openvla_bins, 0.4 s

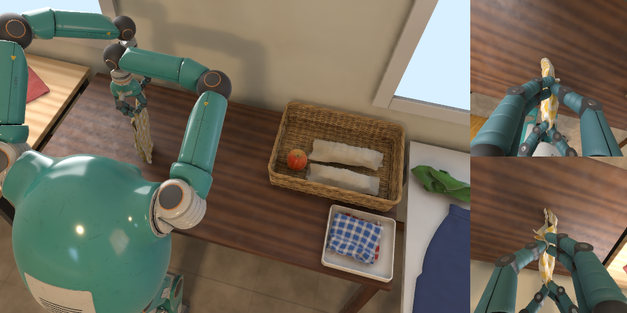R -336 -149 1330, -1 56 83, -100 0 -2, 0, tips 0 -12 145, 12 2 146, -12 2 146. L -335 -240 1390, -2 60 80, 100 1 1, 0, tips 0 11 144, 12 1 145, -12 -2 146. Base. Camera 2050, 2 -58 -81

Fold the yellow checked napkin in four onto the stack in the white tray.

146 132 106 128 109 102 0 128 128 128 128 128 128 128 128 128 131 132 105 130 108 103 0 128 128 128 128 128 128 128 128 128 128 128 128
